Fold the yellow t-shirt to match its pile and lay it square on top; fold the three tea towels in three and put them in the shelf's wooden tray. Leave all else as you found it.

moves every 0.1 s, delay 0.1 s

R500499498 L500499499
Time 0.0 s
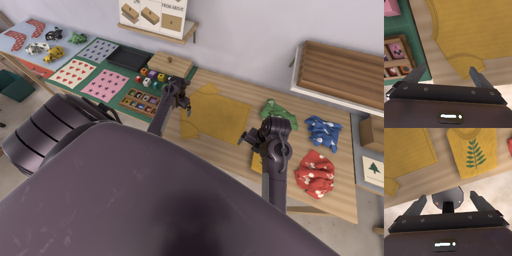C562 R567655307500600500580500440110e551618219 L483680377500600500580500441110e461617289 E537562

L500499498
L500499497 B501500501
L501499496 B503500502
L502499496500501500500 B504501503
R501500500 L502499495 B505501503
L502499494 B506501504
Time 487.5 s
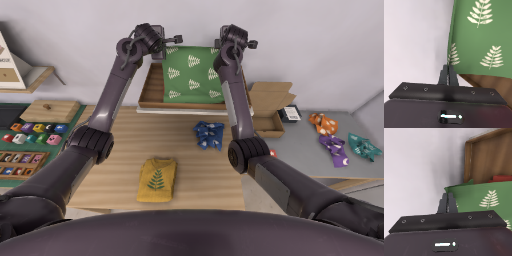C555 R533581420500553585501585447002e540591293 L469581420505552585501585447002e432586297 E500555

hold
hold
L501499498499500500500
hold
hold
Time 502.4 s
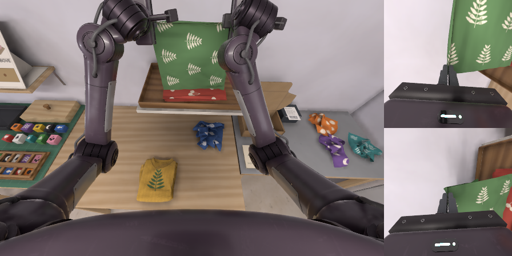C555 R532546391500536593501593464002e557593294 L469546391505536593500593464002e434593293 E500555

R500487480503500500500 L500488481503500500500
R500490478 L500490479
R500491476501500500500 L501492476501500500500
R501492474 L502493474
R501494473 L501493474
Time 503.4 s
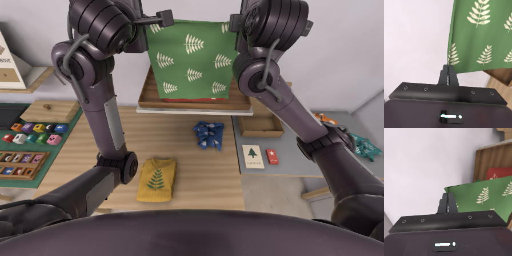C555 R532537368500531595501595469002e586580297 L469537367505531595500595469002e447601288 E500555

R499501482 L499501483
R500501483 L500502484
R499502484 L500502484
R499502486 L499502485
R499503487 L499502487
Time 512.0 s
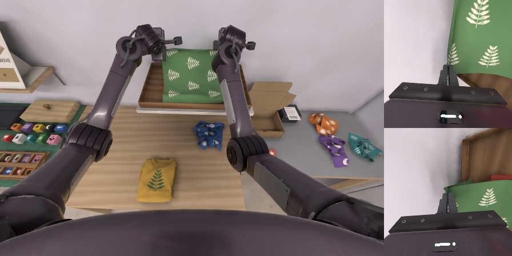C555 R532584420499556583501583444002e539590294 L468584420505556582501583444002e431585298 E500555

R501506487497500500500 L501506487497500501500
R501506487497501500500 L501506487497500501500
R501507487497500500500 L500506487497500500500
R501508487497500500500 L500508486497500500500
R501509486497500500500 L500508486497500500500
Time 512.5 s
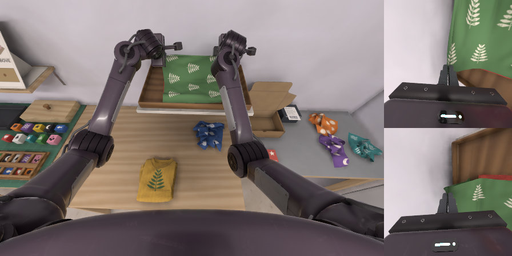C555 R532588414500561580501580439002e540594291 L468588414505561579500579439002e431589296 E500555

R501508485497500500500 L501509485497500500500
R501508484497500500500 L501509485497500500500
R501509485497500500500 L501509484497500500500
R501509485497500500500 L501508485498500500500
R500509485497500500500 L501509485498500500500
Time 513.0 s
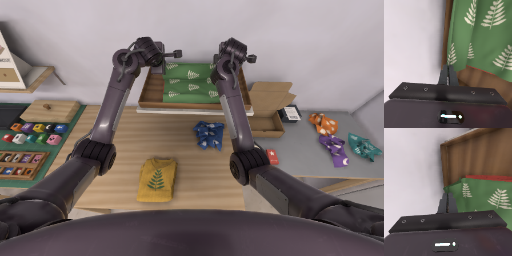C555 R532593407500565576501576435002e542598288 L468593406505565576500576435002e432594292 E500555

R501508486497500500500 L500508486497500500500
R501508487498500500500 L500507487497500500500
R501507487498500500500 L501507488
R501507488498500500500 L501506488498500500500
R500505489498500500500 L500506489
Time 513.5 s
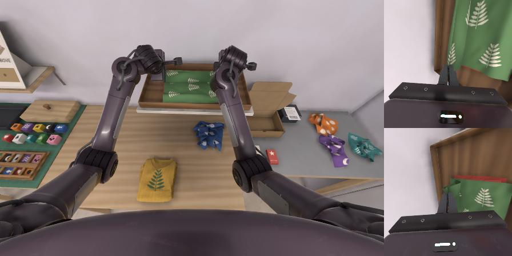C555 R532598400500568573501573432002e544602284 L469598400505568573500573432002e432598288 E500555

R500506489 L500506490498500500500
R501505490499501500500 L500506490
R501505491498500500500 L501505490499500500500
R501504491498500500500 L501504491498500500500
R500504492 L500504492
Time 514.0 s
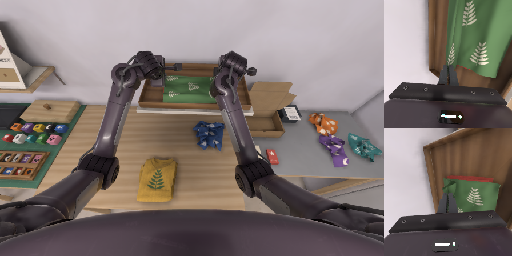C555 R532602395500570571501571430002e546605282 L469602395505570571501571430002e433602285 E500555

R501504492499500500500 L501503492499500500500
R501503492 L501503492499500500500
R500503493499500500500 L501503493
R500503494 L500503494499500500500
R501501496499500500500
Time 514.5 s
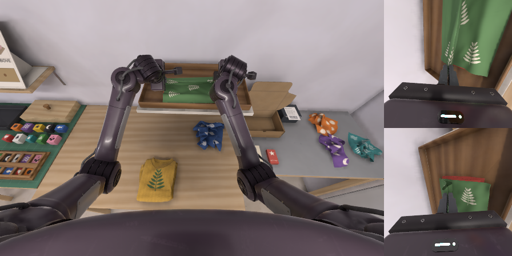C555 R532604392500572570501570428002e548607280 L469604392505571570501570428002e434604282 E500555

L500500497
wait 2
R500499498
hold
R501499498 L501499499
L502499499
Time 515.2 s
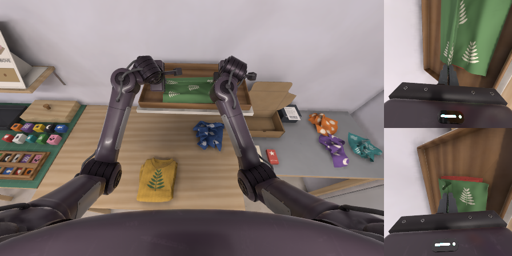C555 R532604391500572569501569428002e548607279 L468604391505572569501569428002e434604282 E500555

hold
R501499499
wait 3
R501500496 L500500496
R501501494 L500500494
R501501492 L500501493
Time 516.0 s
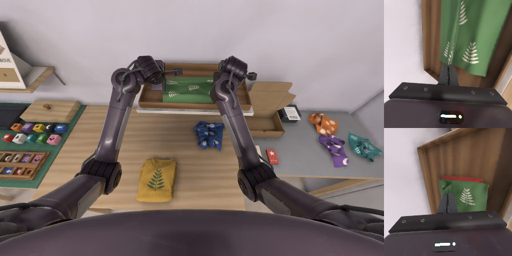C555 R532605391500572569501569428002e548607279 L469605391505572569501569428002e434605282 E500555

R500501491 L501501492
R500502491 L501502491
R501502491 L500502490
R501502490 L500503490
R500503489 L500502490
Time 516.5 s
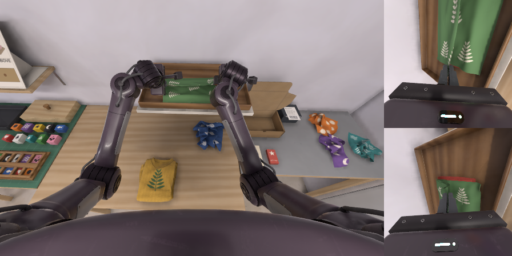C555 R532606387500572569501569428002e550609277 L469606387505572569501569428002e434607279 E500555

R500502489 L501503490
R501502490 L501502490
R501503490 L500502490
R500503490 L500502490
R500501491 L500502491
